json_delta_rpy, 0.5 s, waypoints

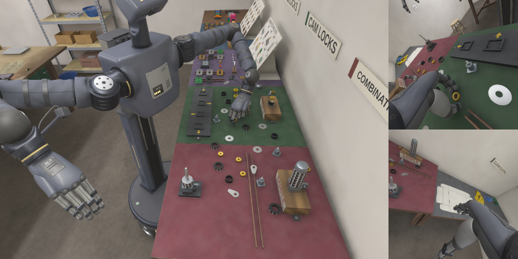R 330 -500 274, 0 0 -100, 100 9 0, 96, tips 15 -12 123, 21 106 124, 4 106 125, -13 107 122, -28 104 102. L 348 262 17, 0 0 -100, 0 100 0, 31, tips 15 -24 125, 24 -70 125, 6 -70 125, -10 -40 67, -22 -39 60. Camera 759 -568 753, -48 58 -66, 79 60 -5

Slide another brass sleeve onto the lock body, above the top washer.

{"right": {"position": {"x": 0.1, "y": -0.4, "z": -0.3}, "thumb": {"thumb_x": -0.1, "thumb_y": 0.1, "thumb_z": 0.0}, "ring": {"ring_x": 0.0, "ring_y": -0.1, "ring_z": 0.0}}, "left": {"position": {"x": -0.3, "y": -0.1, "z": -2.5}, "grip": 0.24, "thumb": {"thumb_x": -0.1, "thumb_y": -3.0, "thumb_z": 0.0}, "index": {"index_x": 0.0, "index_y": 3.0, "index_z": 0.0}, "middle": {"middle_x": 0.0, "middle_y": 1.0, "middle_z": 0.0}, "ring": {"ring_x": 0.0, "ring_y": -0.1, "ring_z": 0.3}, "little": {"little_x": 0.5, "little_y": 0.7, "little_z": -0.5}}}
